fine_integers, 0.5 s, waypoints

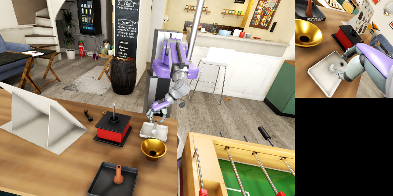R 554 -217 89, 0 0 -100, -6 -100 0, 43, tips 15 18 122, 24 76 123, 7 76 123, -9 31 78, -18 32 70. Base. Camera 1230 -431 612, -85 19 -48, 16 98 10
55420,-21696,8902,31367,-921,-46,4296,1494,1821,12200,2384,7592,12294,664,7644,12269,-862,3143,7825,-1805,3223,6988,0,0,0

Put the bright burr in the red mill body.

55328,-21616,7469,31371,-924,-39,2826,1503,2437,12201,2383,6641,12294,664,6687,12267,-899,3049,7698,-1776,3250,7051,2,2,0
